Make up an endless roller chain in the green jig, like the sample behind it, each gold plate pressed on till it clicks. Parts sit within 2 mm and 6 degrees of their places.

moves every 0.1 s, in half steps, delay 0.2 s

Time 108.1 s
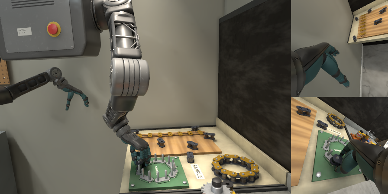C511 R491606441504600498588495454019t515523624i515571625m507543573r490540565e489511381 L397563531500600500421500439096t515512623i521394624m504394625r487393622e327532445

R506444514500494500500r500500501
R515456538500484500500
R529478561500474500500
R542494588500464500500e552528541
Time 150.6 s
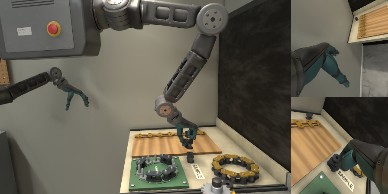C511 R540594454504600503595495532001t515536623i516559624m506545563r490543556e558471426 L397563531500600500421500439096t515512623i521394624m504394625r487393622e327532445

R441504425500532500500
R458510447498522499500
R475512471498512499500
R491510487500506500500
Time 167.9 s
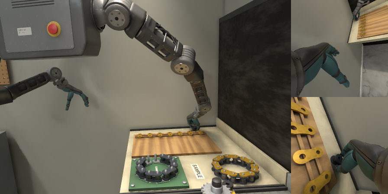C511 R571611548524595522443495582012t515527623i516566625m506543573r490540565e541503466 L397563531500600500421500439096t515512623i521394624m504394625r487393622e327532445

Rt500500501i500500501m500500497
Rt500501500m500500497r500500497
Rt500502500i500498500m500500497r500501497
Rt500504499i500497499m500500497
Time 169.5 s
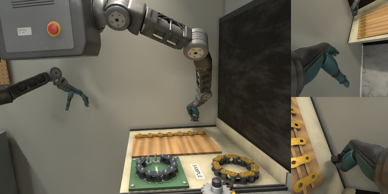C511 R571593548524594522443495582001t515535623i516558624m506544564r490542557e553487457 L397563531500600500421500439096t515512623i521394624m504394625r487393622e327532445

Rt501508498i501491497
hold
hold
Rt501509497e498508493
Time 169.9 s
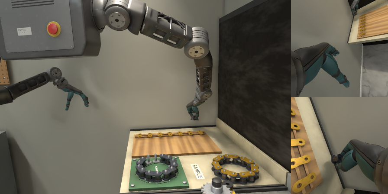C511 R571592548524595522443495582001t515535623i516558624m506545563r490543556e553487457 L397563531500600500421500439096t515512623i521394624m504394625r487393622e327532445

R499498502e496516486
Re496518486
Re496516486
Re494518486
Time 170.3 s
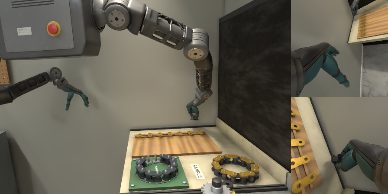C511 R571592548524595522443495582001t515536623i516558624m506545563r490543556e552488456 L397563531500600500421500439096t515512623i521394624m504394625r487393622e327532445

Re494520486
Re492520485
Re491520487
R499498502e490522486
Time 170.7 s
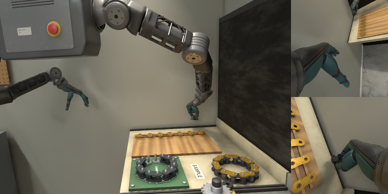C511 R571592548524595522443495582001t515536623i516558624m506545563r490543556e551492453 L397563531500600500421500439096t515512623i521394624m504394625r487393622e327532445

Re489524488
hold
hold
R502498501
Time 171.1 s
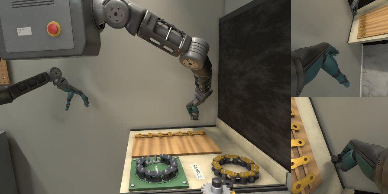C511 R571592548524595522443495582001t515536623i516558624m506545563r490543556e549497450 L397563531500600500421500439096t515512623i521394624m504394625r487393622e327532445

hold
hold
R494500492
R484500478500502500500
R469500457500506500500
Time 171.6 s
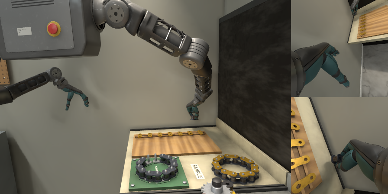C511 R571592548524595522443495582001t515536623i516558624m506545563r490543556e549498450 L397563531500600500421500439096t515512623i521394624m504394625r487393622e327532445

R456500438502506501500
R443502422502508501500
R432502410500510500500
R429502405500510500500
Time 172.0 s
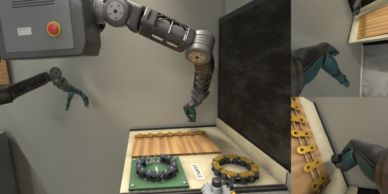C511 R564592538525594522446495584001t515536623i516558624m506545563r490543556e553492442 L397563531500600500421500439096t515512623i521394624m504394625r487393622e327532445

R430502403499510502500
R427502404499510502500e511448476
R429500405500510500500
R431502405500510500500
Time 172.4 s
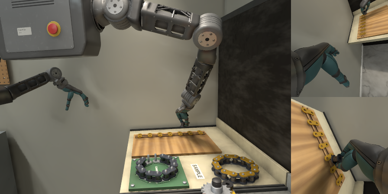C511 R549593517526595519454495588001t515536623i516558624m506545563r490543556e557479432 L397563531500600500421500439096t515512623i521394624m504394625r487393622e327532445

R430504403500510500500
R429502405500510500500
R431502405500510500500t502509497
R431502403500510500500
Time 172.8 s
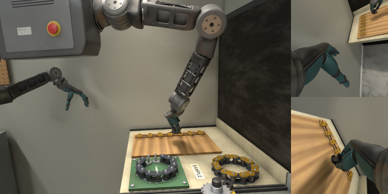C511 R533593496528594518461495592001t515536623i516558624m506545563r490543556e559470430 L397563531500600500421500439096t515512623i521394624m504394625r487393622e327532445

R430502403500510500500
R430502403498510499500
R431502403498508499500
R434502408500508500500
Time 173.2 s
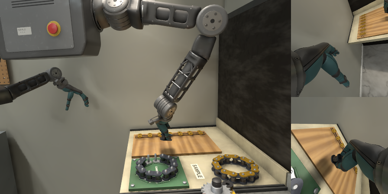C511 R519594475530594515468495595001t515536623i516558624m506545563r490543556e558471427 L397563531500600500421500439096t515512623i521394624m504394625r487393622e327532445

R438502416500508500500
R450508432500508500500
R465512451499506502500
R482512476
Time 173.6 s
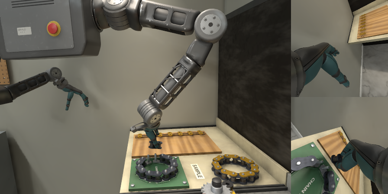C511 R505594456531594513474495596001t515536623i516558624m506545563r490543556e555477419 L397563531500600500421500439096t515512623i521394624m504394625r487393622e327532445

R493508489
R499504497
hold
hold
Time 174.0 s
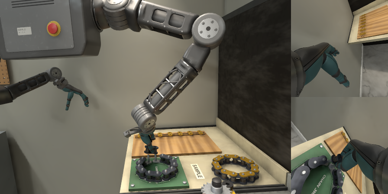C511 R501596451530595512476495597001t515536623i516558624m506545563r490543556e552482415 L397563531500600500421500439096t515512623i521394624m504394625r487393622e327532445

hold
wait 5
R499500497504502487500
R497502497508504475500
R495502494508506475500
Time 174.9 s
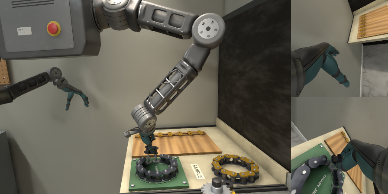C511 R501597451530595512476495597001t515536623i516558624m506545563r490543556e552482415 L397563531500600500421500439096t515512623i521394624m504394625r487393622e327532445

R499502497506504481500
R501504498504502489500
R500506500
R499506502
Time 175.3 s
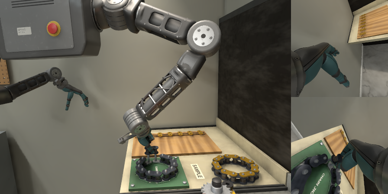C511 R502597450545588516478494597001t515536623i516558624m506545563r490543556e547488410 L397563531500600500421500439096t515512623i521394624m504394625r487393622e327532445

R499506502
R499504502
R499504502
R499506502
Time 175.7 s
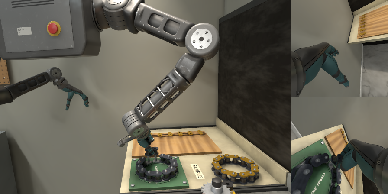C511 R502598450547587516478494597001t515536623i516558624m506545563r490543556e546490409 L397563531500600500421500439096t515512623i521394624m504394625r487393622e327532445

R500510500
R501516498
R501522498
R500524500
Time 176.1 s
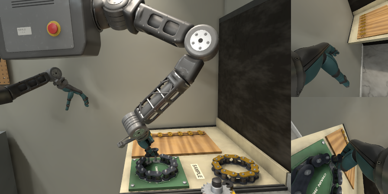C511 R502600451547587516478494597001t515536623i516558624m506545563r490543556e545491408 L397563531500600500421500439096t515512623i521394624m504394625r487393622e327532445

R498524499
R500518500
R500512500
hold
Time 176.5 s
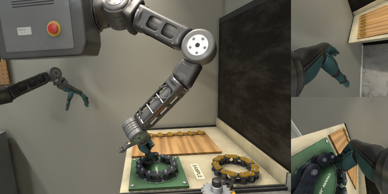C511 R502605451547587516478494597001t515536623i516558624m506545563r490543556e543494407 L397563531500600500421500439096t515512623i521394624m504394625r487393622e327532445

hold
hold
R500500500t501507498i501494498
Rt500496502i499507503m500499501
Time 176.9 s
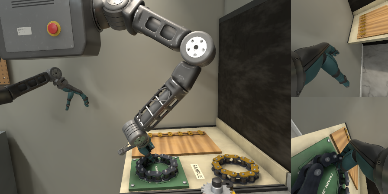C511 R502606451547587516478494597001t515536623i516558624m506545563r490543556e542495407 L397563531500600500421500439096t515512623i521394624m504394625r487393622e327532445

Rt500477504i498527504m500499505r500499503
R500500500t499461502i498536501m500497506r500497506
Rt500463499i499530498m500500505r500498506
Rt501476497i501523495m500500506r500499506
Rt501486497m500501505r500500505
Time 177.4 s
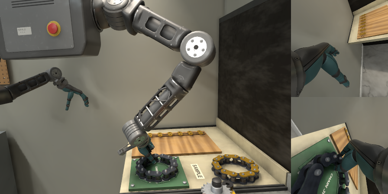C511 R502607451547587516478494597032t515515627i514582628m506543567r490542559e542495407 L397563531500600500421500439096t515512623i521394624m504394625r487393622e327532445

Ri501508498m500500504
Ri501502500
Ri500501500
hold
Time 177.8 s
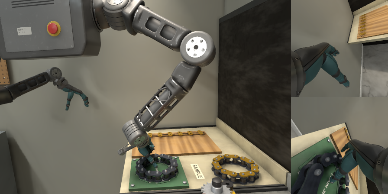C511 R502607450547587516478494597070t515489623i515605623m506544574r490541566e542495407 L397563531500600500421500439096t515512623i521394624m504394625r487393622e327532445

hold
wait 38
R500490500
R500476500t500505501i500490502
R503458503502502501500t500511501i500482498
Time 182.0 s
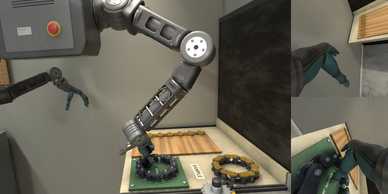C511 R502606450547587516478494597071t515488623i515606623m506543574r490541566e542495407 L397563531500600500421500439096t515512623i521394624m504394625r487393622e327532445

R508448509502506501500t500514501i500484497
R518456524499516504500t500512498i500487488
R531472543498526508500t500511492i501488485
R549486565498540512500t500513483i501489488
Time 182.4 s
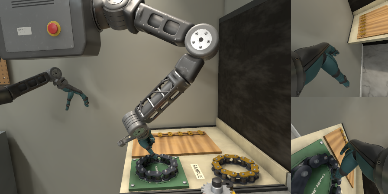C511 R503597452547587515482493598050t515501624i515588622m506543574r490541566e546490408 L397563531500600500421500439096t515512623i521394624m504394625r487393622e327532445

R563496582500550515500t500510485i501490494
R570498591501558517500t500510490i500498499e513500533
R572498593503560518500t500505498i500499499e511502533
R574498594503560518500t500502500i501497499m500500499r500500499e506508529
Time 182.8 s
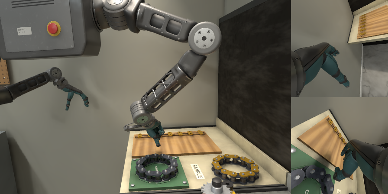C511 R514595466540591500514494599028t516516609i516573608m506543574r490541566e550487414 L397563531500600500421500439096t515512623i521394624m504394625r487393622e327532445

R574500592505560516500t501502499i501496500m500500501r500499500e499516523
R573500589508562515500t501504499m500500501e494526519
R573498589510562516500
R573500589512560514500t500502500
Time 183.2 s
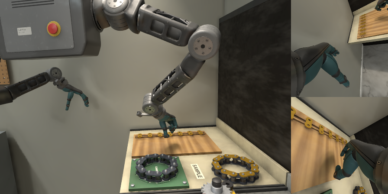C511 R529595486525596488556496582022t516520607i517570607m506543574r490540566e551489420 L397563531500600500421500439096t515512623i521394624m504394625r487393622e327532445

R575500590515560511500t500501499i500497499m500500499r500500499
R573500588516560509500t500501500i499500500r500501500
R572498587516560509500
R565498581515554507500e469556551
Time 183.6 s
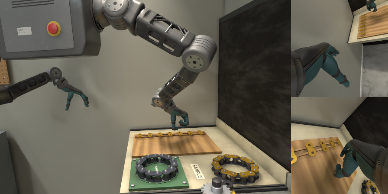C511 R544595505509599490588497548017t517523606i517568607m506543574r490540566e547498424 L397563531500600500421500439096t515512623i521394624m504394625r487393622e327532445

R558500570514548502500i500501500e470548556
R545506552512536502500e473538548
R527516534508524500500e476528537
R514530517504512499500
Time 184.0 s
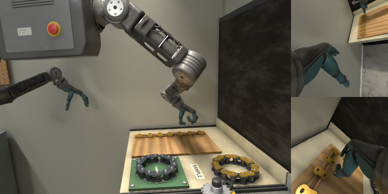C511 R557595522502600498599499511018t517524607i517570608m506543574r490541566e541510435 L397563531500600500421500439096t515512623i521394624m504394625r487393622e327532445

R505538506
R502534501
R500522500
R500510500
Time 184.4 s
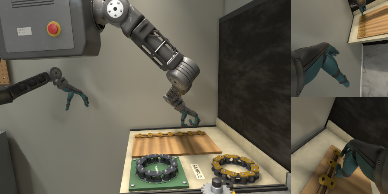C511 R560601526501600501600499503018t517524607i517570608m506543574r490541566e536515440 L397563531500600500421500439096t515512623i521394624m504394625r487393622e327532445

hold
hold
hold
hold
hold
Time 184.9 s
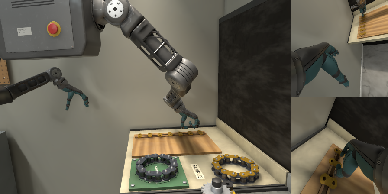C511 R560604526501600501600499503018t517524607i517570608m506543574r490541566e534516441 L397563531500600500421500439096t515512623i521394624m504394625r487393622e327532445

hold
R500510500500502500500
R500520500500504500500
R499528502
R500528500498502499500t500501500
R500524500t500503499i500497499r500500499
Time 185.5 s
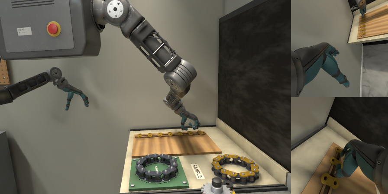C511 R560606526501600501600499502018t517524607i517570608m506543574r490541566e533517442 L397563531500600500421500439096t515512623i521394624m504394625r487393622e327532445

R500516500t501505500i501495500r500499500
Rt501507500
Rt500502499i500498499m500500499r500500499
Rt500504498i500496498m500500497r500500497
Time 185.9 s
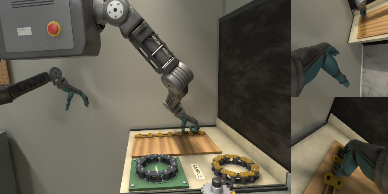C511 R560611526501600500600499501012t517528606i517567607m506543574r490540566e531520444 L397563531500600500421500439096t515512623i521394624m504394625r487393622e327532445

Rt501505497i501494497m500500497
Rt501506498m500500497r500500497
R500498500i501494498m500500497r500500497
R500488500t500506498m500500497
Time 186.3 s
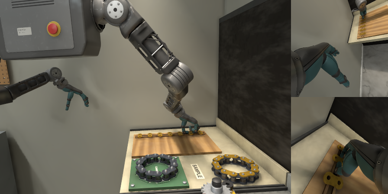C511 R560611526501600500600499501008t518531605i518564606m506543571r490540563e531520444 L397563531500600500421500439096t515512623i521394624m504394625r487393622e327532445

R500474500i501493498m500500497r500500497
R500452500t500507497m500500497
R499436497m500500497r500501497e531472480
R491438487
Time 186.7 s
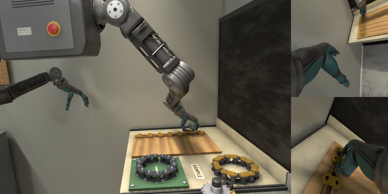C511 R560607526501600500600499501008t518531606i518564607m506543567r490540560e532519443 L397563531500600500421500439096t515512623i521394624m504394625r487393622e327532445

R480452475t500508496i501493497m500501497r500501498
R460474452
R446490431502500501500
R436500415i501492497m500501499r500501499
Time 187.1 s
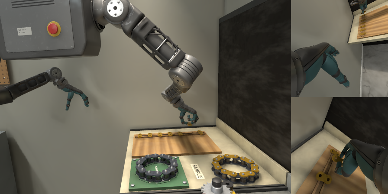C511 R557595522502600500600498501008t518531606i518564607m506544564r490541557e538513437 L397563531500600500421500439096t515512623i521394624m504394625r487393622e327532445

R430502407
R426500406e506474441
R425500404e504472445
R425500404501500503500e499474448
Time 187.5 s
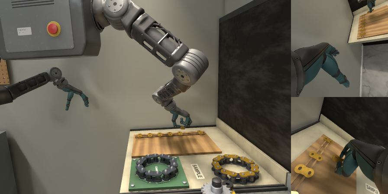C511 R543594503502600502600498501008t517531606i518564608m506545563r490542556e539509424 L397563531500600500421500439096t515512623i521394624m504394625r487393622e327532445

R425502404e495478448
R427502404e492482451
R425500406500500500500e487486454
R425500404e484486455
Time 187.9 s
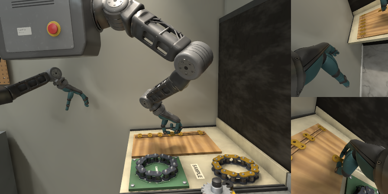C511 R527594482501600502600499501008t517531606i518564608m506545562r490542556e540503412 L397563531500600500421500439096t515512623i521394624m504394625r487393622e327532445

R425500404502500501500e480488456
R427500404e478490456
R427502404e474492456
R427502404502502501500e469494457
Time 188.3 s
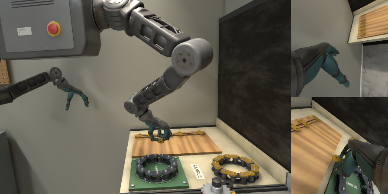C511 R511594462501600503600499501008t517531606i518564608m506545562r490542556e536500402 L397563531500600500421500439096t515512623i521394624m504394625r487393622e327532445

R428500407e467494458
R437504418e469498465
R449510434
R467522456
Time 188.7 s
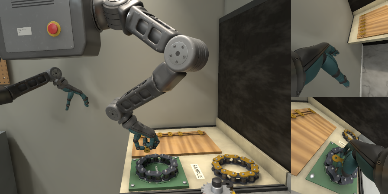C511 R495594441501600504600499500008t517531606i518564608m506545562r490542556e530498393 L397563531500600500421500439096t515512623i521394624m504394625r487393622e327532445

R482532476
R492530491
R499520497
R502510501
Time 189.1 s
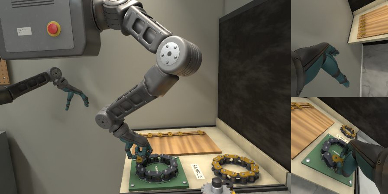C511 R489600433501600504600499500008t517531606i518564608m506545562r490542556e524500388 L397563531500600500421500439096t515512623i521394624m504394625r487393622e327532445

hold
hold
hold
hold
hold
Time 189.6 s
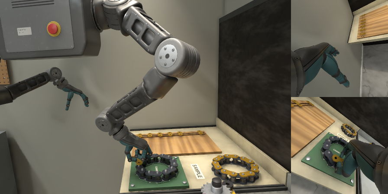C511 R489602433501600504600499500008t517531606i518564608m506545562r490542556e523501388 L397563531500600500421500439096t515512623i521394624m504394625r487393622e327532445

hold
Rt501507497i502492495r500501500
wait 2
R498504499503496497500
R496508499506492495500
R496510499
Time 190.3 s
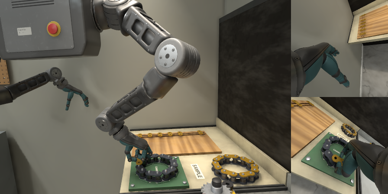C511 R489602433501600504600499500009t518531607i518563607m506545562r490543556e523501388 L397563531500600500421500439096t515512623i521394624m504394625r487393622e327532445

R500508500
R500506500
R500506500
R500506500
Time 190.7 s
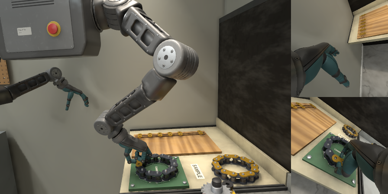C511 R489603433502600507600497503009t518531607i518563607m506545562r490543556e522502388 L397563531500600500421500439096t515512623i521394624m504394625r487393622e327532445

Rt500506497i501495498
R500502500t500502499i500498499
R500502500t500499500i500501500
Rt500496501i500503500
